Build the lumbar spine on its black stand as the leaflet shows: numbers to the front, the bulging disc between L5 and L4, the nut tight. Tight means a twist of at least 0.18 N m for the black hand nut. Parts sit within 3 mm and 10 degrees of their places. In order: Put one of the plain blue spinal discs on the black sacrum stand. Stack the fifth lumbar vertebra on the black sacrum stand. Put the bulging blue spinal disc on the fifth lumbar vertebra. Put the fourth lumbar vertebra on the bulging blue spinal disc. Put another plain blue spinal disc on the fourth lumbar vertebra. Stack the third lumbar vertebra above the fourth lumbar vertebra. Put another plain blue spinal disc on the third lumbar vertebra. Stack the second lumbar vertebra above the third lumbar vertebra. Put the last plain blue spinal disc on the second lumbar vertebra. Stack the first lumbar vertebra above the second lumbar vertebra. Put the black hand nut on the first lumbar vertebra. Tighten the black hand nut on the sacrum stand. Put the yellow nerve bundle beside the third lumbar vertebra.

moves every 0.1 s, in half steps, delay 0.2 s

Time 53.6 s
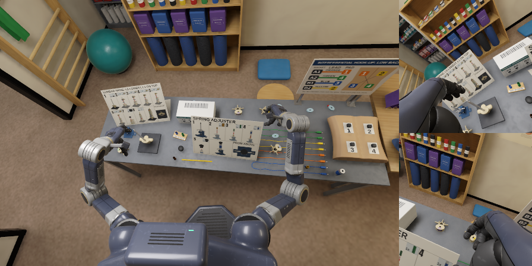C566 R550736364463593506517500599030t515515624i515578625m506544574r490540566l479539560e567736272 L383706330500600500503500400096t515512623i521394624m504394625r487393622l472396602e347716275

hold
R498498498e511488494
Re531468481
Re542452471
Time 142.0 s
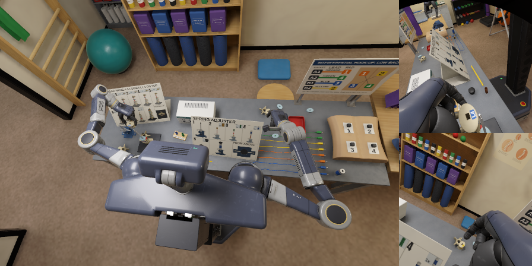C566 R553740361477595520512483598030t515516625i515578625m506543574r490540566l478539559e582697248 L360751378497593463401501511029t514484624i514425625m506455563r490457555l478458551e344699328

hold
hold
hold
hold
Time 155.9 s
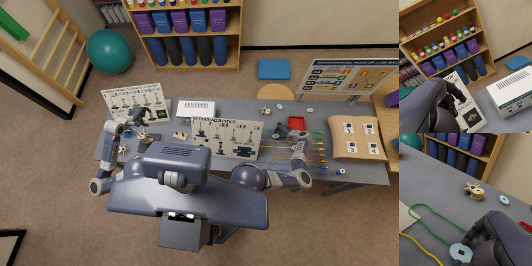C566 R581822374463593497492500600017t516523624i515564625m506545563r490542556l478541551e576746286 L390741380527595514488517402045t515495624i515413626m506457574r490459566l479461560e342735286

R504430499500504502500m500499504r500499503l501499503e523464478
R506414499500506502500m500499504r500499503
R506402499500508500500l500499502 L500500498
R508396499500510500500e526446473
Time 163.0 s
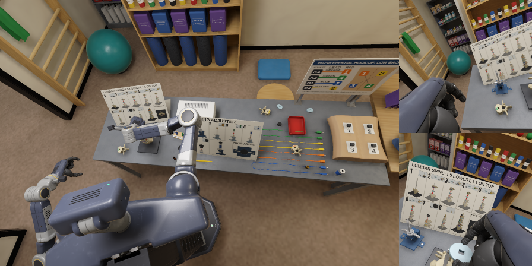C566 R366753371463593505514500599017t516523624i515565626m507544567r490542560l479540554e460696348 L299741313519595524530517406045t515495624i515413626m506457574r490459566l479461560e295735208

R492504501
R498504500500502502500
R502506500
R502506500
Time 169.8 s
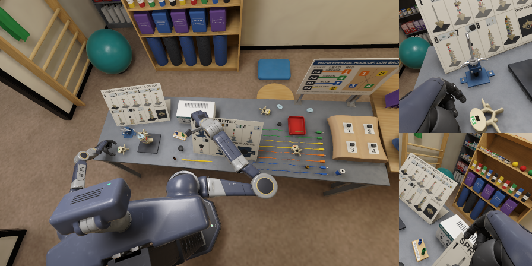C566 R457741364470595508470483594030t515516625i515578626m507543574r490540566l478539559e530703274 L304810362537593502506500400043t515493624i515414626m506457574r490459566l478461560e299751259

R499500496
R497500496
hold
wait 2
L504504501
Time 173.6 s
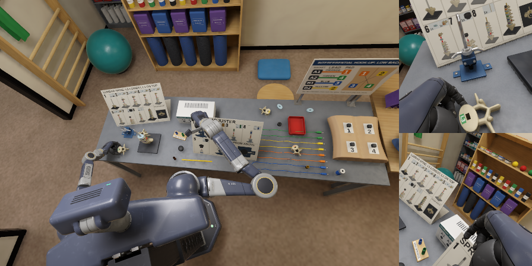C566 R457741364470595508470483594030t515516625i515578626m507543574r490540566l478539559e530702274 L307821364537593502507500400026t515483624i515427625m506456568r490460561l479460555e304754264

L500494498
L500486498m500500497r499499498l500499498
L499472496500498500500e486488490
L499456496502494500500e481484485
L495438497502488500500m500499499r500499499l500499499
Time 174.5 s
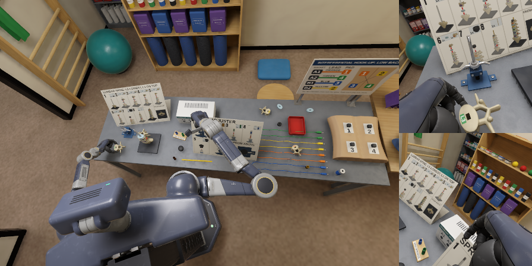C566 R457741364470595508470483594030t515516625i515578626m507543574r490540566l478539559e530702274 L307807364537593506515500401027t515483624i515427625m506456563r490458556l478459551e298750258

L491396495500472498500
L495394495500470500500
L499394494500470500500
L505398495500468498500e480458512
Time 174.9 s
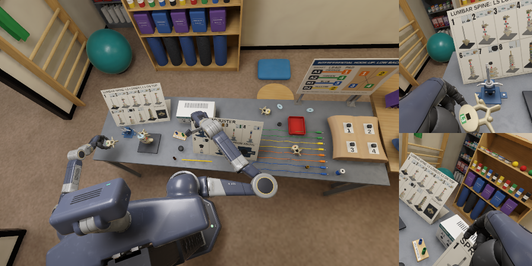C566 R457741364470595508470483594030t515516625i515578626m507543574r490540566l478539559e530702274 L304785364535593513534501406027t515483624i515427625m506455563r490457556l478458551e292743253

L517404493500466498500e483456521
L533412492500464498500e488462528
L547424490500464500500e494466539
L563438489500466500500e503472552
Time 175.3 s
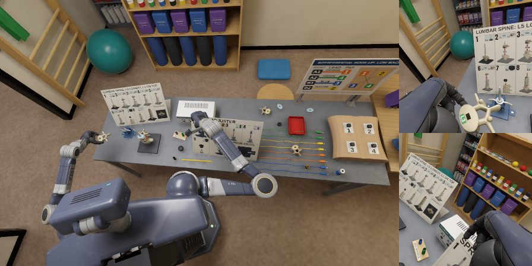C566 R457741364470595508470483594030t515516625i515578626m507543574r490540566l478539559e530702274 L306762363531593522556501417027t515483624i515427625m506455563r490457556l478459551e288734255

L577450489498466498500e511472569
L589464489498464498500e519474580
L599478488500466500500e533478590
L605490487500468500500e549486597
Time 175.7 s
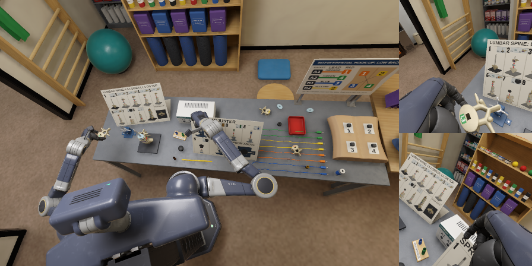C566 R457741364470595508470483594030t515516625i515578626m507543574r490540566l478539559e530702274 L318748361524593529577500436027t515483624i515427625m506455563r490457556l478459551e288728265

L607498486498470498500e563490601
L609504486498470498500e571478600
L607508486498470500500e575456595
L601510487498472500500e575438585
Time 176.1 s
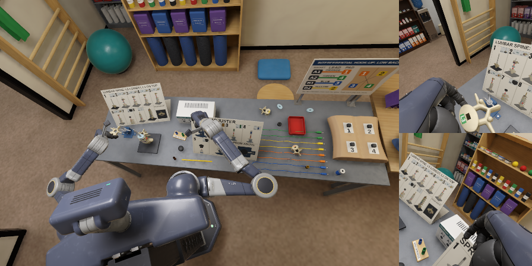C566 R457741364470595508470483594030t515516625i515578626m507543574r490540566l478539559e530702274 L340745359516592535590500457027t515483624i515427625m506455563r490457556l478459551e298724285

L587512488498472498500t500482497i503518496e575422571
L563516489500476498500e561432549
L537518492500484500500e541464528
L517516495500490498500e525488514
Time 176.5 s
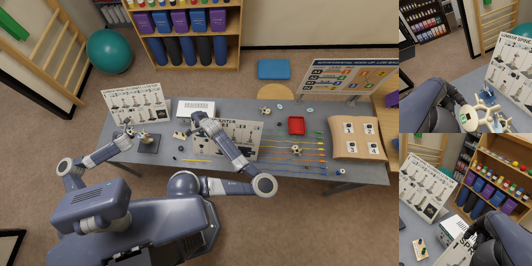C566 R457741364470595507470483594030t515516625i515578626m507543574r490540566l478539559e530702274 L362747356508593537598500479027t514483624i515427625m506455563r490457556l478459551e314711304

hold
hold
hold
hold
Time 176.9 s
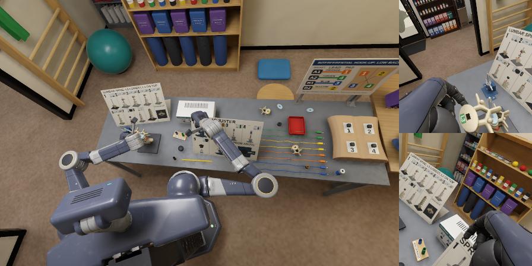C566 R457741364470595508470483594030t515516625i515578626m507543574r490540566l478539559e530702274 L368750356505593537599500487027t513483624i516427625m506455563r490457556l478459551e320706308

L495500505
L490500514500498500500t503482497e502484502
L486502523e498474500
L485500529502498500500e500480500
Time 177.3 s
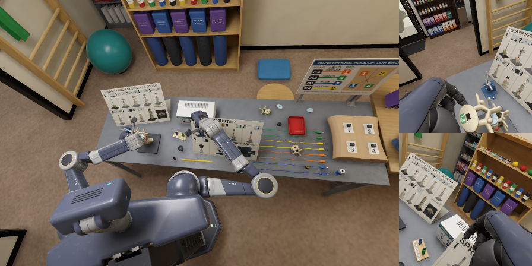C566 R457741364470595508470483594030t515516625i515578626m507543574r490540566l478539559e530702274 L367750356505593537599500487027t513483624i516427625m506455563r490457556l478459551e320706308

L481500532e500492500
L481500530502498500500e500500500
L483502529502496500500e500502500
L485502529502496500500e502502502
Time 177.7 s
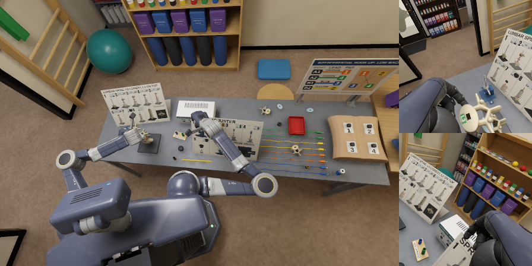C566 R457741364470595508470483594030t515516625i515578626m507543574r490540566l478539559e530702274 L364751363504593538599500489027t514483624i516427625m506455563r490457556l478459551e320702308

L488502524e500498500
L490502516502500500500
L493504507
L496506501502498500500
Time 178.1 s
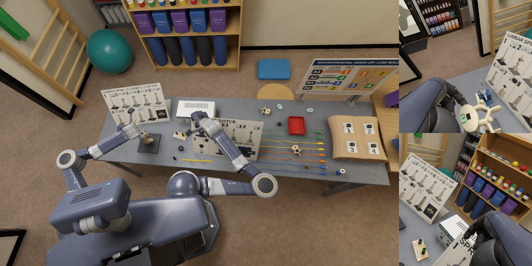C566 R457741364470595508470483594030t515516625i515578626m507543574r490540566l478539559e530702274 L361751370504592538600500491027t514483624i516427625m506455563r490457556l478459551e321702308

L498506498
L499504496
L497504496
L498506498
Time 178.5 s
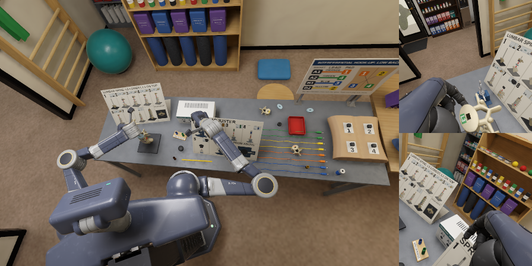C566 R457741364470595508470483594030t515516625i515578626m507543574r490540566l478539559e530702274 L360753371503592539600500492027t514483624i516427625m506455563r490457556l478459551e321703308

L500506498t503482496i501517496
L499504496
L499502496
hold
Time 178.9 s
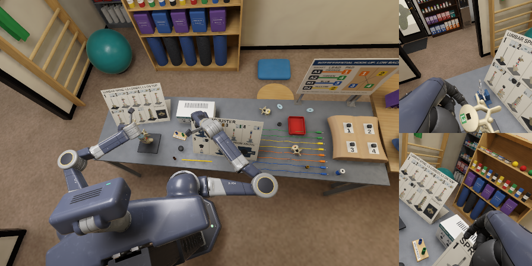C566 R457741364470595508470483594030t515516625i515578626m507543574r490540566l478539559e530702274 L360754371503592539600500492027t514483624i516427625m506455563r490457556l478459551e321704308

hold
hold
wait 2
L495498497
hold
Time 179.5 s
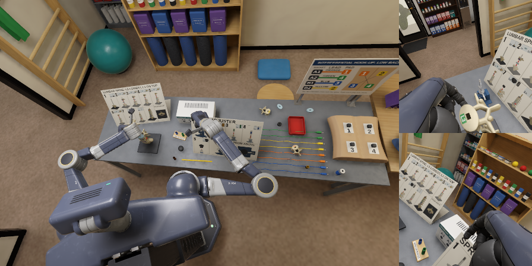C566 R457741364470595508470483594030t515516625i515578626m507543574r490540566l478539559e530702274 L360755371503592539600500492027t516483624i515427625m506455563r490457556l478459551e321704308

hold
hold
L500506498t500482497
L500514498
L499516496
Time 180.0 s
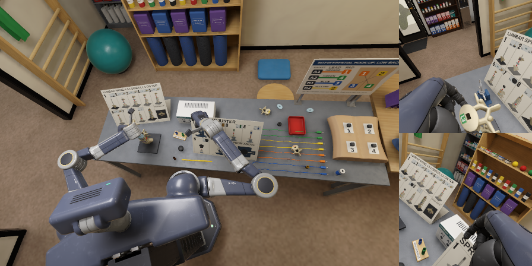C566 R457741364470595508470483594030t515516625i515578626m507543574r490540566l478539559e530702274 L360755371503592539600500492027t516483624i515427625m506455563r490457556l478459551e320704308

L499514496
L497514496
L497516496
L498524498498500500500e507508503
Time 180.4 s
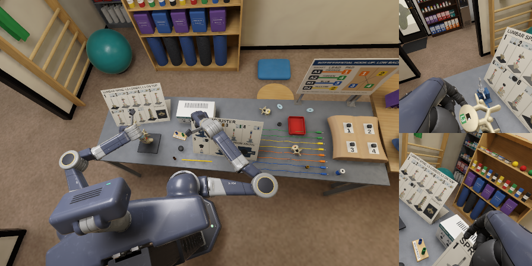C566 R457741364470595508470483594030t515516625i515578626m507543574r490540566l478539559e530702274 L360758371503592539600500492027t515483624i515427625m506455563r490457556l478459551e321706308

L498536498e507510503
L497550496498500500500
L497560496498500500500
L498556498
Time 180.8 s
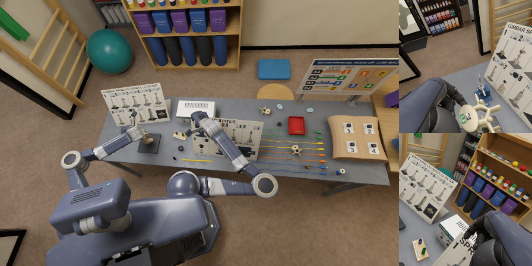C566 R457741364470595508470483594030t515516625i515578626m507543574r490540566l478539559e530702274 L360764371503592538600500492027t515483624i515428625m506455563r490457556l478459551e321709308

L498548498
L497536496e506512501
L497524496e504504501
L497512496e504506501
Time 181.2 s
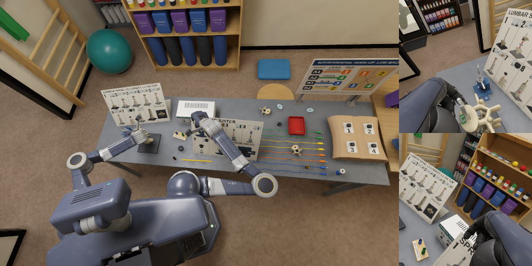C566 R457741364470595508470483594030t515516625i515578626m507543574r490540566l478539559e530702274 L360777371503593537600500492027t515483624i515428625m506455563r490457556l478459551e323716308

L497506496500498500500
L498502498
L498502498500498500500
hold
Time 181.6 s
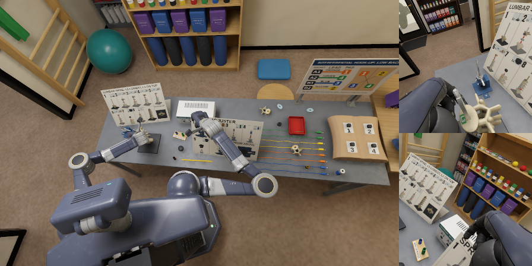C566 R457741364470595508470483594030t515516625i515578626m507543574r490540566l478539559e530702274 L360780371503593538600500492027t515483624i515428625m506455563r490457556l478459551e323717308

hold
Lt500491499i501508499
Lt501500500i500501500
Lt500501500i500499500
Lt500502500i500497500
Lt500503500i500496500
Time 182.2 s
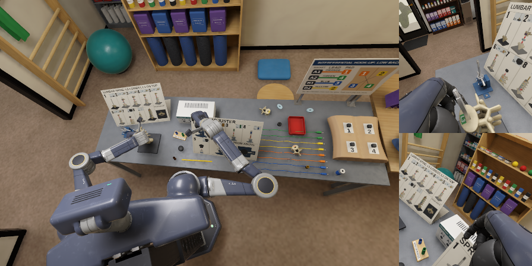C566 R457741364470595508470483594030t515516625i515578626m507543574r490540566l478539559e530702275 L360780371502593538600500493028t515485624i515427625m506455563r490457556l478459551e324717308

Lt500507500i500491500m500501503r500501502l500501501
Lt500509500i500489500m500501506r500504504l501502505
Lt500504500m500500506r500501505l500501504
Lm500500506r500501503l500501503
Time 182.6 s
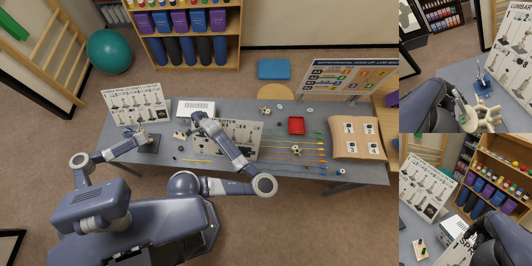C566 R457741364470595507470483594030t515516625i515578626m507543574r490540566l478539559e530702274 L360781371502593538600500493035t515489624i515422625m506456563r490457556l478459551e324717308

Lm500500506r500499504l500501504
Ll501501504
L499498496r500499503l501500504
L499492496r500500502
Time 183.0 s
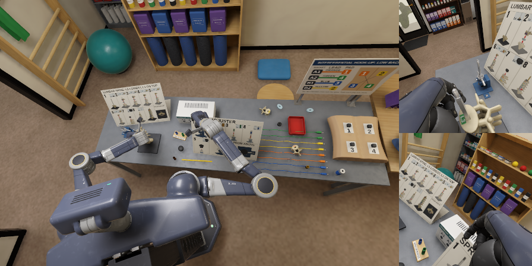C566 R457741364470595508470483594030t515516625i515578626m507543574r490540566l478539559e530702274 L360781371502593538600500493043t515493624i515414625m506456572r490459561l478461556e324717308

L499484494
L498472490500502500500r500501501
L498458486
L497442480500504500500r500501501
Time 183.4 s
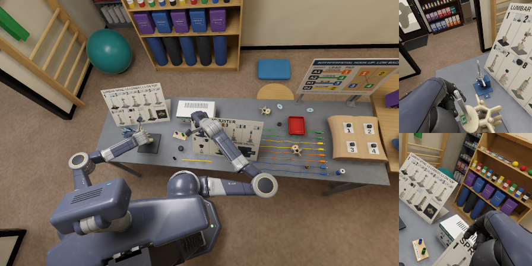C566 R457741364470595508470483594030t515516625i515578626m507543574r490540566l478539559e530702274 L360779371502593538600500493043t515493624i515414625m506456574r490459565l479461560e323716308

L495426470500506500500e472460490
L490414467500510500500e465450486
L483406468500514500500e460446480
L462416490500514500500e452452469
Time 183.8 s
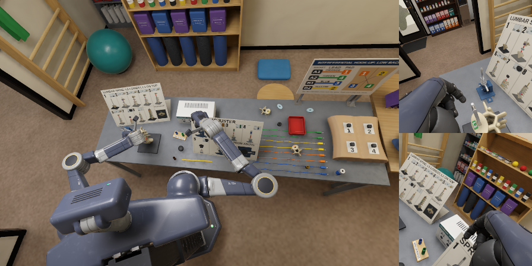C566 R457741364470595507470483594030t515516625i515578626m507543574r490540566l478539559e530702274 L360767367504593538599500490043t515493624i515414625m506456574r490460566l479461560e319710307

L435442523500516500500e451464463
L424470543500514500500
L427488549500512500500
L440498542500510500500
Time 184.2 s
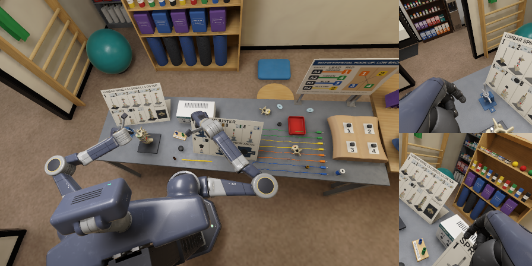C566 R457741364470595508470483594030t515516625i515578626m507543574r490540566l478539559e530702274 L351749366508593537598500479043t515493624i515414625m506456574r490460566l479461560e308700300

L458502529500506500500
L476502516e493498493
L491500506502502500500
hold
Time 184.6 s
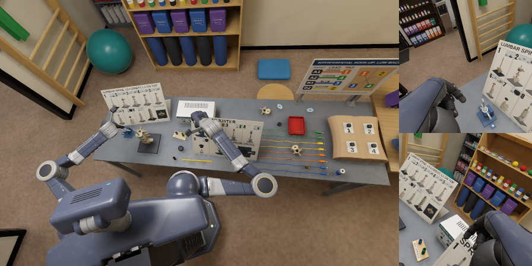C566 R457741364470595507470483594030t515516625i515578626m507543574r490540566l478539559e530702274 L338749375511593535596500472043t515493624i515414625m506456574r490460566l479461560e303700295

hold
L497500496
B500497498
B501493495
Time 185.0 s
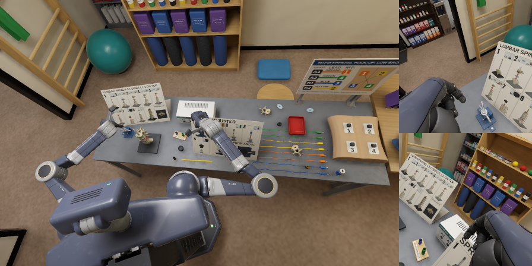C566 R457741364470595508470483594030t515516625i515578626m507543574r490540566l478539559e530702274 L337749377511593536596500471043t515493624i515414625m506456574r490460566l479461560e302700295

B503488492
B504482488
B504476484
B504472481
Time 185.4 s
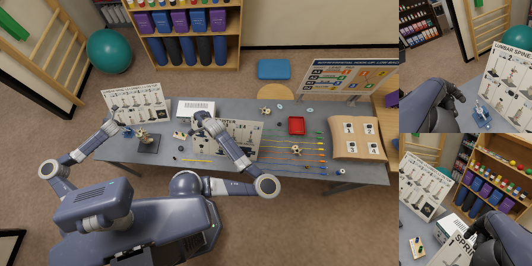C566 R462740365471595508471483594030t515516625i515578626m507543574r490540566l478539559e533702274 L343749379512593536595500469043t515493624i515414625m506456574r490460566l479461560e305700298

B505467478
B506463475
B507459472
B508455469
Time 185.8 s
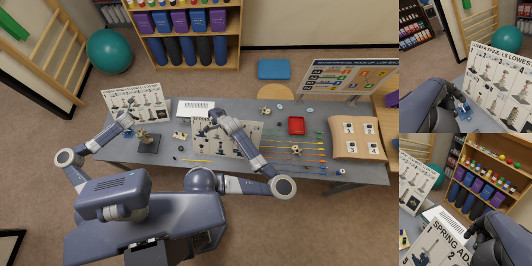C566 R483741367471595510477483596030t515516625i515578626m507543574r490540566l478539559e546702273 L364749389514593535593500463043t515493624i515414625m506456574r490460566l479461560e320700309

B508451467
B508447464
B509444462
B509442460
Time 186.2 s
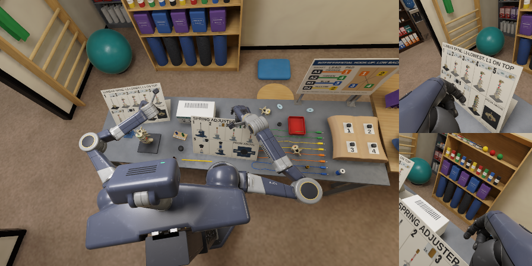C566 R514741369472595513487483598030t515516625i515578626m507543574r490540566l478539559e566702269 L398749403517593533589500454043t515493624i515414625m506456574r490460566l479461560e345700326

B509440459
B509437458
B510436457
B510435456
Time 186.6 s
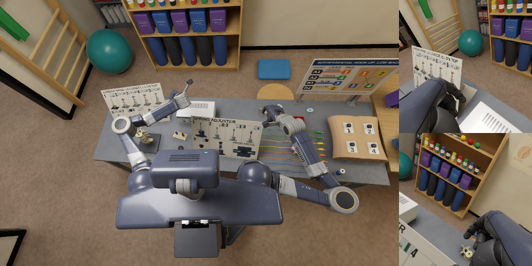C566 R554741367474595516499483599030t515516625i515578626m507543574r490540566l478539559e593702260 L443749414521593531582500443043t515493624i515414625m506456574r490460566l479461560e380700345

B510434455
B509433455
L499498496 B509434455
B510435456
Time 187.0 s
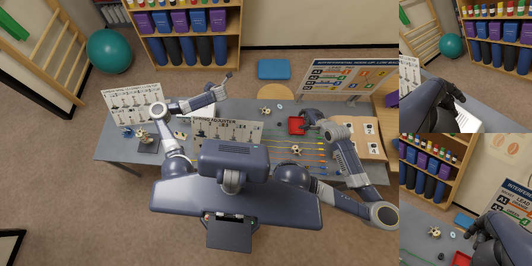C566 R597741358476595520513483598030t515516625i515578626m507543574r490540566l478539559e621702247 L494749421525593528574500432043t515493624i515414625m506456574r490460566l479461560e422700360

B510435456
B509436457
B509439459
B509441460
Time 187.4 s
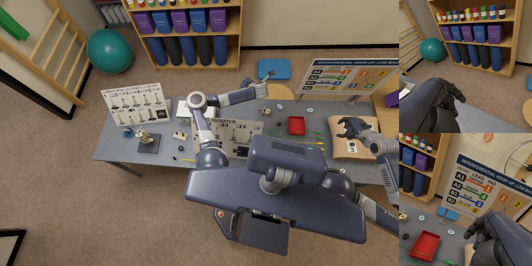C566 R639741343479595523526483595030t515516625i515578626m507543574r490540566l478539559e647702230 L546749419529593524564500423043t515493624i515414625m506456574r490460566l479461560e466700370

B509444461
B508447464
B508450466
B508453468
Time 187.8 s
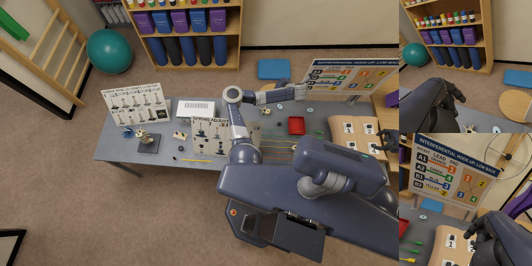C566 R674741325482595525538483591030t515516625i515578626m507543574r490540566l478539559e669702212 L591749413532593520554500416043t515493624i515414625m506456574r490460566l479461560e506700373

B507457471
B506461474
B506466477
B505471480
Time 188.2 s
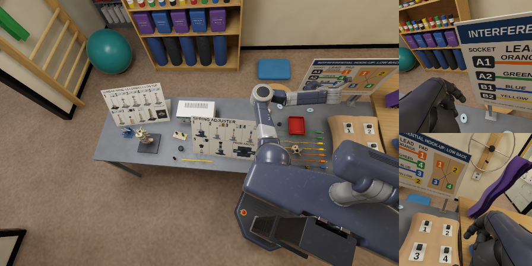C566 R700741309485595527546483587030t515516625i515578626m507543574r490540566l478539559e684702196 L625749403533593517546500411043t515493624i515414625m506456574r490460566l479461560e539700372

B504476483
B504480487
B503485490
B502491494
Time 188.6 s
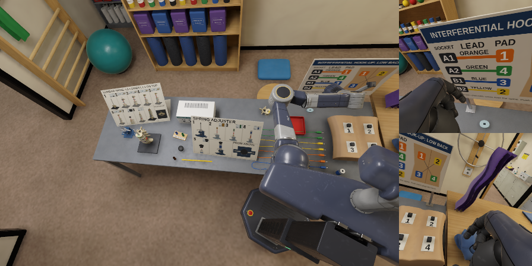C566 R715741297486595528551483584030t515516625i515578626m507543574r490540566l478539559e693702185 L646749396534593515540500408043t515493624i515414625m506456574r490460566l479461560e559700370

B501496497
hold
hold
hold
